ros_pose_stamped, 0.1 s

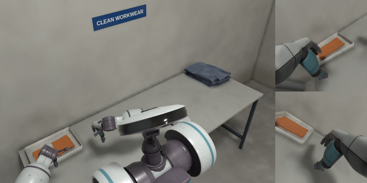R 686 -28 995, 15 1 -99, 99 1 15, 89, tips 21 3 153, 30 113 155, 6 113 154. L 686 305 997, 15 -1 -99, -99 -1 -15, 90, tips 21 -2 153, 30 -113 155, 6 -113 155. Base. Camera -426 368 2176, 68 -45 -58, -58 -81 -4
right_pose: {position: {x: 0.6858, y: -0.0280, z: 0.9955}, orientation: {x: 0.701, y: 0.710, z: 0.056, w: 0.049}}
right_gripper: {position: 0.0894}
right_thumb: {thumb_x: 0.0211, thumb_y: 0.0030, thumb_z: 0.1532}
right_index: {index_x: 0.0300, index_y: 0.1130, index_z: 0.1546}
right_middle: {middle_x: 0.0058, middle_y: 0.1126, middle_z: 0.1540}
left_pose: {position: {x: 0.6856, y: 0.3054, z: 0.9969}, orientation: {x: -0.710, y: 0.701, z: -0.056, w: 0.050}}
left_gripper: {position: 0.0901}
left_thumb: {thumb_x: 0.0209, thumb_y: -0.0024, thumb_z: 0.1532}
left_index: {index_x: 0.0298, index_y: -0.1130, index_z: 0.1547}
left_middle: {middle_x: 0.0056, middle_y: -0.1128, middle_z: 0.1545}
base: {forward: 0.0000, left: 0.0000, turn_left: 0.000}

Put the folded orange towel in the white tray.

right_pose: {position: {x: 0.6592, y: -0.0636, z: 0.9976}, orientation: {x: 0.700, y: 0.709, z: 0.063, w: 0.056}}
right_gripper: {position: 0.0896}
right_thumb: {thumb_x: 0.0212, thumb_y: 0.0029, thumb_z: 0.1532}
right_index: {index_x: 0.0300, index_y: 0.1129, index_z: 0.1546}
right_middle: {middle_x: 0.0058, middle_y: 0.1121, middle_z: 0.1540}
left_pose: {position: {x: 0.6590, y: 0.2944, z: 1.0000}, orientation: {x: -0.709, y: 0.700, z: -0.063, w: 0.056}}
left_gripper: {position: 0.0900}
left_thumb: {thumb_x: 0.0210, thumb_y: -0.0025, thumb_z: 0.1532}
left_index: {index_x: 0.0297, index_y: -0.1128, index_z: 0.1547}
left_middle: {middle_x: 0.0057, middle_y: -0.1131, middle_z: 0.1546}
base: {forward: -0.0001, left: 0.0000, turn_left: 0.000}
